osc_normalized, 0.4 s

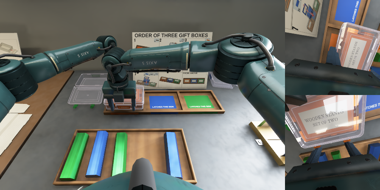R 455 78 89, 1 -1 -100, 0 -100 1, 74. L 597 79 89, 1 -28 -96, -100 0 -1, 0. Base. Head 0 43. Camera 113 0 478, 73 0 -68, 0 -100 0

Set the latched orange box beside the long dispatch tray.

[0.000, 0.000, 0.000, 0.000, 0.000, 0.000, -0.35, 0.000, 0.000, 0.000, 0.000, 0.000, 0.000, 0.99, 0.040, 0.000, 0.000, 0.000, 0.000]
